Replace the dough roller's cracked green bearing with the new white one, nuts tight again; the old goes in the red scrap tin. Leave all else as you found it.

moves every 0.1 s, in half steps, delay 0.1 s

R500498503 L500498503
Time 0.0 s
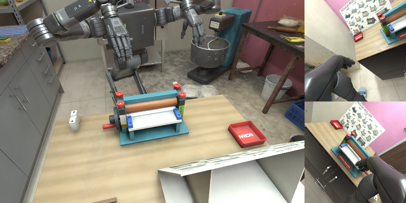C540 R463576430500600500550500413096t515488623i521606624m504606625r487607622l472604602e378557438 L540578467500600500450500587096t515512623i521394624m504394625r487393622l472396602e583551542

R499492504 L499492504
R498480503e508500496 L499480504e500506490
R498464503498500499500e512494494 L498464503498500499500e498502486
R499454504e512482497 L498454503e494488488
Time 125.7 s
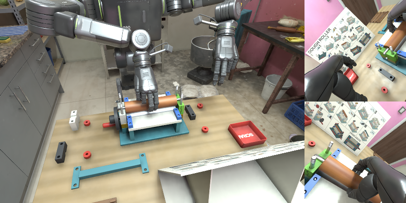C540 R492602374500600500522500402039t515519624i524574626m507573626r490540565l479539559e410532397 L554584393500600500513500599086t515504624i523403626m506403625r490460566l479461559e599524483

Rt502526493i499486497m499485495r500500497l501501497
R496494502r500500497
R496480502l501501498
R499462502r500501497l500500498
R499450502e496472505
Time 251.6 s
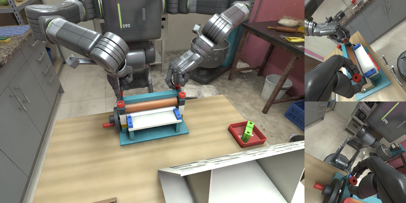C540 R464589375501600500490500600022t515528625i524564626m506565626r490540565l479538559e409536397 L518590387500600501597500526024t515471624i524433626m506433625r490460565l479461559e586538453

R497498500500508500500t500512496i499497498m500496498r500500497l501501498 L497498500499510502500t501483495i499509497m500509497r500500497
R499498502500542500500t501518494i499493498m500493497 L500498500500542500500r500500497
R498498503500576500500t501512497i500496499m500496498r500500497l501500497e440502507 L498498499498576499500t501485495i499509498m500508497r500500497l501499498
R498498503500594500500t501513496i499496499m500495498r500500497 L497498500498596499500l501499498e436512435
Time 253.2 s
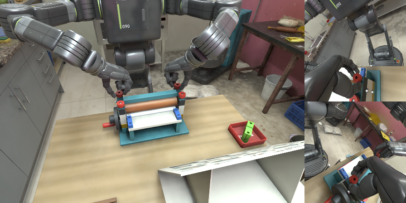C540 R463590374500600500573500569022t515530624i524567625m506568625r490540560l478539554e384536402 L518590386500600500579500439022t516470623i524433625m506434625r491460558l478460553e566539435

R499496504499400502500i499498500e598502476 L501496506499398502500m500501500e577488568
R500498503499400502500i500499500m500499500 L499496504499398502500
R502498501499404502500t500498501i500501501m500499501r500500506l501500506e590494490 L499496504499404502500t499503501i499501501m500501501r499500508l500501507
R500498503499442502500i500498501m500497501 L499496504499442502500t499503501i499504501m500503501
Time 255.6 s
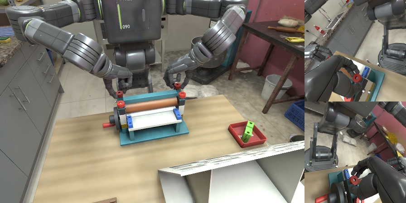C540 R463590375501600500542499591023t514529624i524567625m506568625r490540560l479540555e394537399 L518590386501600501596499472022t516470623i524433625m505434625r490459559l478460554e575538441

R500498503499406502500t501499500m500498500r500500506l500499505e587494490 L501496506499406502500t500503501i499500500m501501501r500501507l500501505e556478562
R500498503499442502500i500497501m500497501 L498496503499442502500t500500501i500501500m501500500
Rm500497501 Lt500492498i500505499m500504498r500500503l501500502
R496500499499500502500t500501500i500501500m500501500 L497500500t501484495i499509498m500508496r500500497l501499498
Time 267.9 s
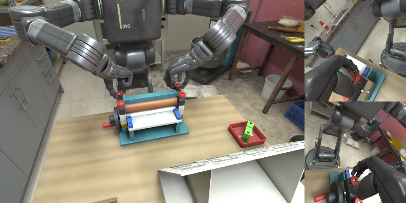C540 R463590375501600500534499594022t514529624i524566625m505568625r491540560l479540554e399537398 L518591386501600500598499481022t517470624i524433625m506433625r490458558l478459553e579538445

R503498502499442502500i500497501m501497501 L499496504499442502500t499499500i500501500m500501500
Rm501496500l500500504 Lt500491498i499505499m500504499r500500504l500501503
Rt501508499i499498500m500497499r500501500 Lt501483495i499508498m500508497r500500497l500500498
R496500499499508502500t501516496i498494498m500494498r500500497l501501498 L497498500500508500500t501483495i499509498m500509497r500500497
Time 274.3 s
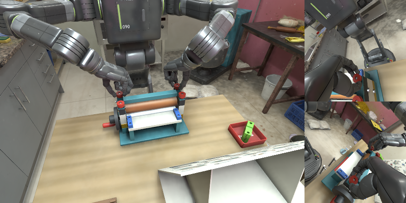C540 R463590375499600501594501533017t514532623i524564625m505564624r490540559l479540553e379534404 L518591386499600500548500412017t516468624i524435625m506436624r490459559l479460553e562539432

R498496503498514499500t500499500i500501500m500501500 L500498503501512498500t501500500i500499500m499499500
R499498502497462500500t500498500m500501500 L502500504500462497500t500501500i500498500m500498500e525494514
R502498501499420502500t500498500i500501500 L502500504498422499500t500501500i500498500m500498500
R503500502500404500500 L505498504500404500500i500498500m500498500
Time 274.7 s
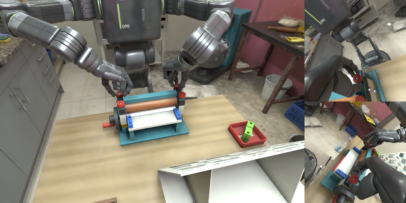C540 R463590375500600500593500537021t514531623i524567625m505568625r490540560l478540554e376533406 L517591386500600500551500414021t516471624i524433625m506435625r490460560l478460554e558539430

R503500502500400500500e591514466 L506500505500398500500i499500500e583502552
R502498504500398500500 L504496505500396500500i500501500e583492562
R502496504499398502500 L501496506499398502500t500502500i500501500r500500501l501500501
R500496503499398502500 L499494504499396502500e568482566
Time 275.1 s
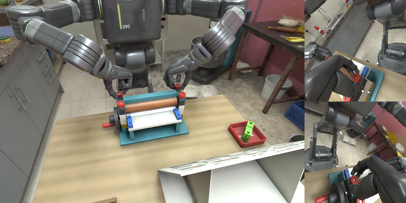C540 R463590375501600500543499590022t514529623i525566625m505567625r490540560l478540554e394537399 L518591386501600500596499471022t516471624i524433625m506433625r490460560l478460555e575539441

R502498501499406502500t501497501i499498500m501498500r500500506l500499506 L499498504499404502500t499498500i500503500m501502501r500500506l501501505
R502498501499442502500t501501500i499499500m501499500 L499496504499440502500t499496499i500502500m501500500l500501504
Rt501509498i499496499m500496499r500501503l501500502 Lt500489497i499505498m500504498r500499502l500500501
Rt501518495i499493498m500494497r500500497l501501497 Lt501484495i498508498m499507497r500500497l500500497
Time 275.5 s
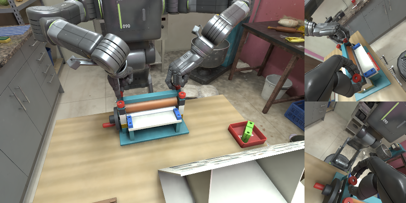C540 R464590375500600500490500599023t515528624i524565625m506565625r490540565l478539559e410537397 L518591387500600501597500526021t515469624i524434626m507433625r490460565l479461559e586535453

R496500502500508500500t501519494i499492497m500493497r500500497l501500497 L497498500499510502500t501483494i498509497m499509496r500500497
R498498503500542500500i499492498m500493498r500500497l500500498e470496503 L498496499499542502500m500508498r500500497l501499498e478512473
R498498503499578502500r500500497l500500498 L498496499498576499500i499509498r500500497l501499498
R495498504500596500500t502518495l500500498 L496496499498596499500i499510497l501499498
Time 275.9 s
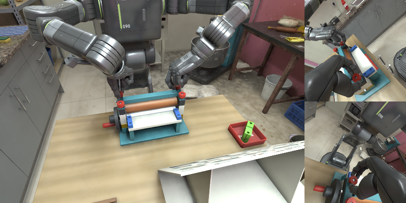C540 R464590375500600500510500599018t515530623i524563624m507564624r491540562l479540556e408537397 L518591387500600500600500505017t516466623i524434625m506435625r490460562l479460556e584536451

R495498504500602497500m499493497r500500497l501501498e404498521 L496496499500602500500t500485495m500508497r500500497l500500498e425510434
R496498502498602499500t503517495r500501497l500501498 L497498500500604500500
R498498503500602500500 L496496502500602500500r500499497l500500498
R498498503500602500500t504516495m500491497r499501498l500501498e415482536 L498496503501602498500e410498443
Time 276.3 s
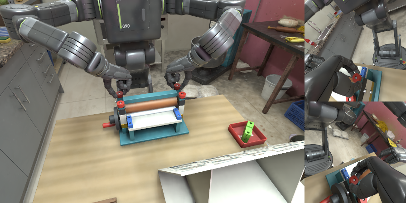C540 R463590375499600500575501566017t514531624i524563625m506565625r491541558l479541553e388536400 L518591386500600500577500436017t516467623i524435625m506435625r490460559l479460553e570539438

R498498503500596497500t503512496i499494498m500494497 L498498503501596498500t500488496i499507498m500505498
R498498503500558497500t501504499i500498499m500498499r500500501l501500500 L498496503500560500500t500496499i500502500m500502500r500500501l500500501
R499498502498512499500t499499500i500501500m499500500l500499501 L499496504500514500500t500501500i500499500m500499500
R500498500499462502500t500498500m499500500 L502498504500464500500i500498500m500498500r500501501e523498510
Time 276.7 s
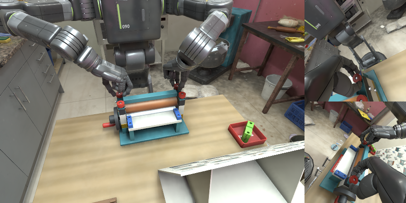C540 R463590375500600501598500518019t514531624i524564625m506566625r490541557l479541552e374533407 L518591386499600500533500406018t517468624i524435625m506435625r490459558l479460552e556539429

R500498500499422502500t500498500i500501500m500501500e558518469 L502498504500422500500t499500500m500498500
R502500501500404500500t500498500 L503498502500404500500m500499500
R503498502500400500500e592514464 L504496505500400500500
R502500504500400500500 L502498507500398500500t502499499i500501500
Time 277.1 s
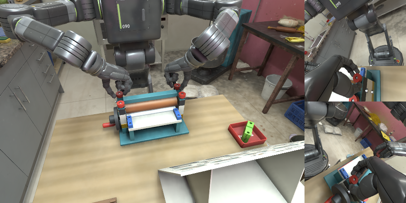C540 R463591374500600500573500568023t514529624i524567625m506567625r490541558l478540553e384536402 L518591386501600500579500438022t515470624i524433625m506433625r490460558l478460553e566539435

R502498504500400500500e600502477 L501496506499398502500e578492563
R500498503499398502500t500499500l500500501 L499496504499398502500
R500496503499404502500t501498501i499498501m500498501r500499508l501499507 L499496504499406502500t499503501i499500500m500502500r500500508l500501507e554476561
R500498503499442502500i499497501m500496501 L498496503499442502500t499500501i499501500m500501500
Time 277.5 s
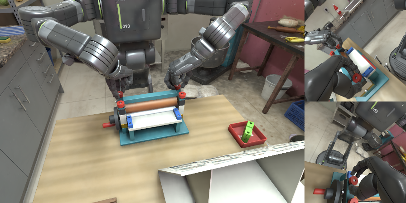C540 R464590375500600500506500600024t514528624i524566625m506567625r490541559l478540553e404537397 L518591387501600501600499509022t516470623i524434625m506433625r490460559l478460553e582537448

Ri500499500m500498500 Lt500492498i499504499m500504498r500499504l500500503
Rt501507499i500497499m500497499r499501501l500500501 Lt501484495i499508498m500508497r500499498l501499497
R496500499500510500500t501515497i499493498m500495498r500500498l500500498 L498498499499508502500t501484495i499509498m500509497l501499497
R497498500500542500500t502520494i499491497m500492497r500500497e469498504 L500496500499542502500t501484495m500509497r500500497l501499498
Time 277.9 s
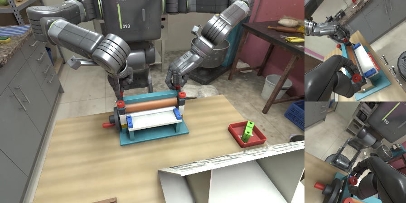C540 R464590375500600500490500600020t515529624i524563625m506564625r490540566l479539559e410537397 L518591387500600500597500525018t516468623i524436625m506434625r491460563l479460557e586535453

R496498502500576500500i499491497m500491496r500500497l501500497 L500498500498578499500i499508498r499500497l500500498
R496498502500596500500t501513496i499493498m500494497r500500497e416500512 L497498500498596499500i498510497l500500498e469514464
R496498502500602500500t502513496m500493497r500500497l501500498 L497498500500602500500t499486495r500500497l500500498
R496496502498602499500t502514496i498492498m500492497r500500497l500500498e406496525 L497498500502604497500m500509497r500499497l500499498
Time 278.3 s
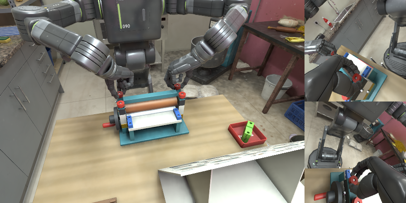C540 R464591375499600500546500589017t514531624i524562625m506564625r490540562l479539556e399537398 L518591387499600499595500469017t517467623i523435625m506434625r490460560l479460554e579538445

R496496502498600499500t503516495i498491497m500491497r500500497l500500498 L497498500501602498500
R496498502498602499500l500500498e414480538 L497498500500600500500i499509497r500499498l500499498e411496448
R498498503500596497500t504514496i498491497r500501498l500501498 L499498502501594498500
R498496503500558497500t503513496i498492498m500492497l500501498 L498498503500560497500
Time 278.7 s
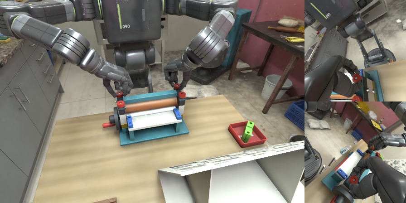C540 R463591375499600500594501533017t514532624i524563625m506564625r490540559l479540553e379534404 L518591386499600500548501412017t517467623i523436625m506435625r490459557l478459552e561539432

Rr499501498 Li499508498r500499499
R499496502500504500500t503511497m500492497r499501499l500501499
Ri499493498m499493498l500501499
Rt503509498m499494498r500502499
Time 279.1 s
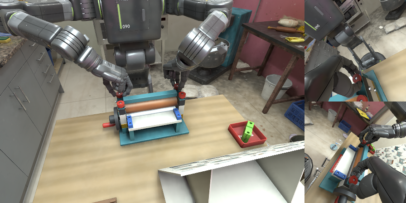C540 R463591375500600501599500516017t514531624i524563626m506565625r490541557l478541552e374533407 L518591386500600500532500405017t516468623i523436625m506435625r490458556l478458551e556539429

Rt502507498i499495498m500496498r500501499 Lt499488496i499506498m500506497r500499499
Rt501502499i499498499m501498499r500499500 Lt500496499i500502499m500502499r500499500
R499498502499492502500t500499500i500501500m501500500 L499498502500492500500t500501500i500499500m500499500r500501500
R497498500499456502500t500499500i500501500m500501500e530508483 L500498503500458500500t500501500i500499500m500499500r500501500
R499498502497420500500t500498500i500501500m500501500 L500498503500422500500t500501500i500498500m500498500
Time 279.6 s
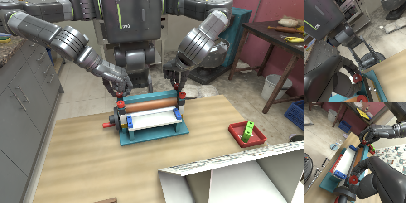C540 R463590375500600501598500518019t514531624i524564626m506566625r490541557l478541551e374533407 L518591386500600500534500406019t517469624i524435625m506434625r490457556l478458551e556539429

R500500503500404500500t500497500i499501500m500501499 L503498502499404502500m500499500e578502543
R500500503500400500500m500501499e593512462 L505498504499400502500
R503498502499398502500i500501500 L504498505499398502500
R503498502499398502500 L501496506499400502500
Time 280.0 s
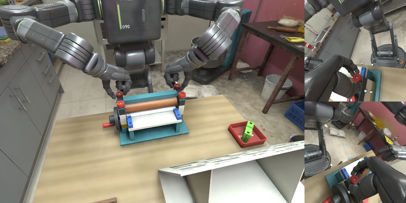C540 R463591375500600500566499575025t514528624i524567626m506568625r490541557l478541551e389537400 L518591386501600500584499446022t516471624i524433625m506433625r490458556l478458551e571539438

R502500504499398502500r500500501l500499501e599502481 L501498506499400502500e565484564
R500498503500408500500t501501501i500496500m500498501r500499510l501498508 L500496503499406502500t498500501i500502501m500502501r500502510l501503508
R499496502499442502500t501503501m500496501l501498508 L498496503499440502500t498499501i500504501m500504501
R499498502499480502500t500499500m500495500 Lt499501500i499500500m499500500
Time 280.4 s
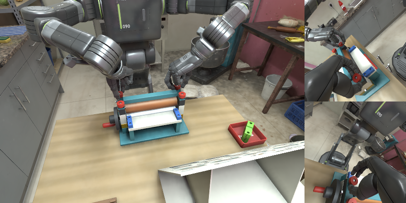C540 R463591375501600500498500600025t515527624i524566626m506568625r490540559l478540554e408537397 L518591387501600500598499517022t516471624i524433625m506433625r491459558l479460553e585535452

Rt500503499i499498499m500499499r500501501 Lt501493498i499503498m500503498r499499501l500500501
R497500500500510500500t500510497i499495498m500498498r500501498l500500499 L499498502500510500500t501486496i499505498m500506497r500500497l500499498
R499498502500544500500t501517495i499492497m500495497r500500497l500500497 L500498500500542500500t501488497m500505498r500500497l501500497
R498498503500578500500t502519494i499490497m500493497r500500497 L498498499500578500500t501488497i499506499m500506498r500500497l501499497
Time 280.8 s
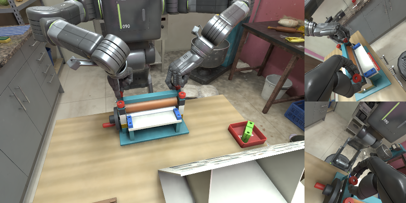C540 R464591375500600500492500600020t515529624i524563625m506565625r490540565l479539559e410537397 L518591387500600500597500523019t515469624i523435625m506435625r490460565l479461558e586535453

R496498502500594500500r500500497l501501497e419492514 L497498500500594500500i499508498m500507498r500500497e440516437
R496496502500600500500r500500497 L496498502500600500500t499487495i499510497m500508497r500500497l500500498
R498496503498600499500i498490497m499493498r500500497l501501498 L498498503498602499500t497484495i499511497r500500497l500500498e418500433
R498496503498602499500r500500497l500500498e409490532 L499498504500604500500t496484494r500500497l500500498
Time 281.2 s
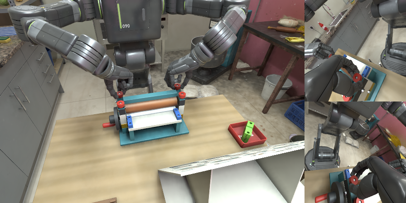C540 R463591375499600500554500584018t514531624i524563625m506565624r490540561l479540555e394537399 L518591386500600500592500460017t519468624i523434625m506437625r490460561l479460555e575539441

R498496503498602499500 L501496506501602498500m500504498l500499498
R499496502498594499500t504516495m500492497r500501497l500500498e431476536 L501496506501594498500t493484494i499512496r500499498l500499498
R499496502498558499500 L504496505500560497500
R499496502498522499500 L505496506500524497500t489485495m501501500l500499499
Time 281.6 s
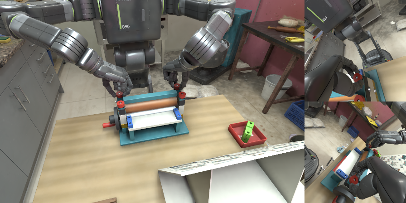C540 R463591375500600501597500525017t514532623i524563625m506565625r490540558l479540553e376533406 L517591386499600500541501409014t523467623i523434625m505440623r490460558l479460552e557539430

Rr500501499l500501499 Lt487485495r499499499
hold
Rt503512497i498491498m500493498 Lt486485494i499511497r499499499
R499496502499498502500t501504499i499497499m500498499
R499496502499490502500t500499500i500501500m500501500r500499500l500499501 Lt486487495i499510497m501499500r500498499
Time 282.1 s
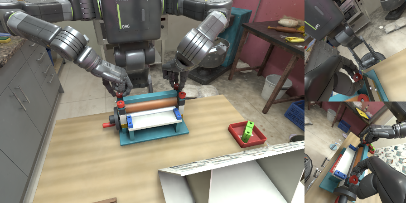C540 R463591375501600501599499516018t515532624i524563626m506565625r490542557l478541551e374532407 L517591386500600500532500405014t523467624i524434625m505441624r490459556l478459551e555539429

R500498500499456502500t500499500m500501500 Lt487488495m501498500
R500498500499420502500t500498500i500501500m500501500e558522469 Li499509497
R502500501499402502500m500501500 Lt487488496
R502498504499398502500i500499499e591510466 Lt487485495i499510497m502499500
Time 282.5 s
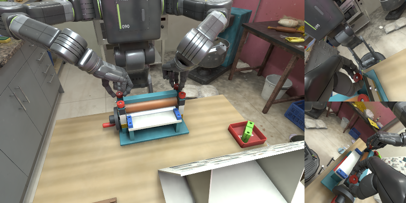C540 R463591375500600500589500545022t514530624i525567626m506567625r490541557l478540552e380535404 L517591386500600500532500405015t522467623i524434625m505440624r490457556l478459551e555539429

R502498504500400500500 Lt487485494i499511497m502500500
R502498504500398500500
R504498505499398502500m500499499e598502483 Lt487485494
R505496504499408502500t501501501i499498500m500497500r500500509l501499507
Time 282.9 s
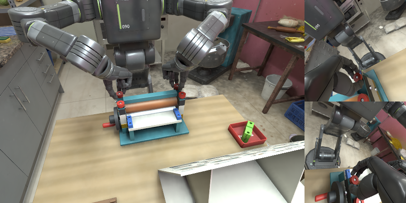C540 R463591374501600501533499594023t514529624i525566625m506569625r490541557l478540552e399538398 L517591386500600500532500405015t522467623i524434625m505440624r490457556l478459551e555539429

R505496504499444502500i499497500m500496500
Rt500502500
Rt500503499i500499500m500499500
R500498503499508502500t501511497i499497499m500497499r499500499l500500499
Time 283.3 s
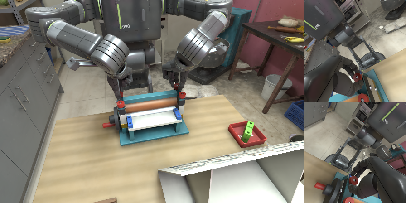C540 R463590375500600501490499599020t515529625i524564625m506566625r491541565l479539559e410537397 L517591386500600500532500405015t522467623i524434625m505440624r490457556l478459551e555539429

R500498503499542502500t502518495i499493498m500493497r500500497l500500497e473498502 Le498498499
R499498504500578500500t502518494i499492497m500491496r500500497
R499498504500594500500t502518494i499491497m500490496r500500497l501501497e419500512 Le500500500
R499498504500600500500r500500497
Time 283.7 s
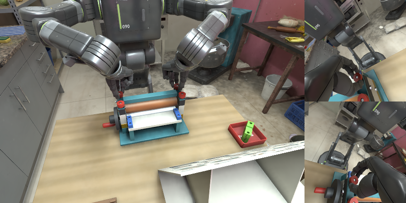C540 R463591374500600500520500598017t515532624i524563625m506566625r490541563l479539557e403537397 L517591386500600500532500405015t522467623i524434625m505440624r490457556l478459551e555538429

R499496504500604500500l501501498e405496526
R500496503498602499500m499489496r500500497l500500498 L505496506500502500500
R500496503498602499500e414478538
R500496503498596499500r500501497l500500498
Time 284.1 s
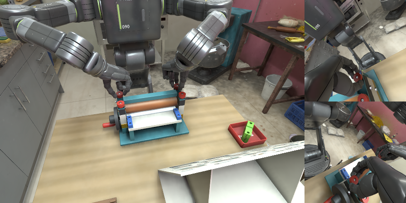C540 R463591375499600500581500558016t515533624i524563625m506566625r490541560l479540554e383536402 L517591386500600500532500405015t522467623i524434625m505440624r490457556l478459551e555539429

R502496501500560497500
hold
Rt508516495r499501499l500501499
R501496498497502500500
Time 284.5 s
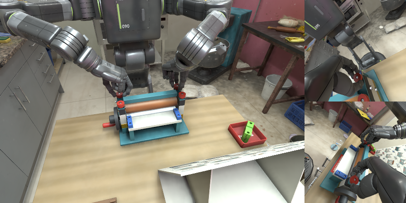C540 R463591375500600501598499517016t511533623i525562625m506566625r490541557l479540552e374532407 L517591386500600500532500405015t522467624i524434625m505440624r490457556l478459551e555539429

Rt508515495i498493498m500490496
Rr500501499l500501499
R502498504500500500500t508514496 L502498504500500500500
hold
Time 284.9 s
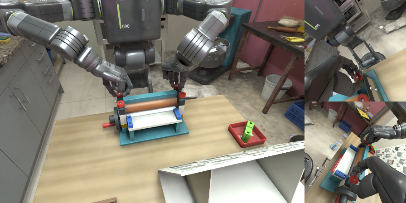C540 R463591375500600500599500517016t512533624i525562625m506566625r490542556l478542551e374532407 L517591386500600500532500405015t522467624i524434625m505440624r490457556l478459551e555539429

hold
Rt509515495
R502498504500500500500 L502498504500500500500
hold
hold
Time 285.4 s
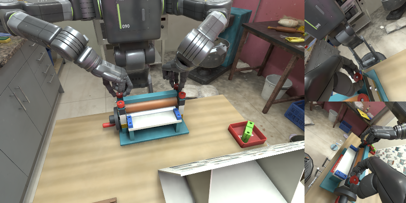C540 R463591375500600501598499518016t512532624i525562625m506566625r490543556l478542551e374532407 L517591386500600501533501406015t522467623i524434625m506440624r490457556l478459551e555539429

Rt510515495
R502498504500500500500 L502498504500500500500
hold
Rt511516495i497493498
hold
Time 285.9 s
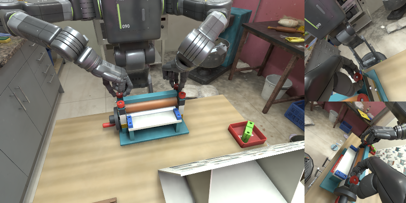C540 R463591375501600501598499518016t513532624i525562625m506566625r490543556l478542551e374533407 L517591386500600501534501406015t521467623i525434625m506440624r490457556l478459551e555539429

hold
R500496500499502502500t506509498i499496499m500495498 L504498505498504499500t493492498i499506499m501500500
R500496497499498502500t500501500i500499500m500499500 L507496508498500499500t499499500i500501500m501500500
R500496497497468500500t500499500i501500500m500501500 L507496508498470499500t500501500i500499500m500499500
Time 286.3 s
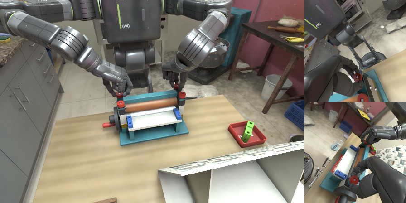C540 R463591375500600501598500519017t513532624i524563625m506567625r490543556l478542551e374533407 L517591386500600500534500406016t522467624i524434625m506440624r490457556l478459551e555539429

R501496498497436500500t500498500i500501500m500501500 L508498506500436500500t499501500i500498500m500497500
R503498500500422500500t500497500i500501499m500501499e563518470 L508498506499420502500t499501499i500497500m500496500e565502534
R503498502500416500500t500497500 L506498505499416502500e570500543
R503498502500416500500m500501500 L504496505500416500500i500500499m500498500e566496545
